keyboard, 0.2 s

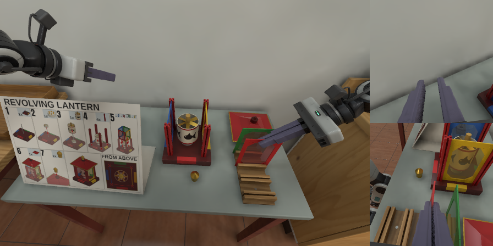R 242 399 295, -72 69 1, 5 3 100, 2. L -253 274 466, 28 62 74, 93 0 -36, 24. Base. Head 0 47. Camera 551, 0 73 69, 100 0 0

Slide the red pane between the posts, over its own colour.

R> r16 w1 x2
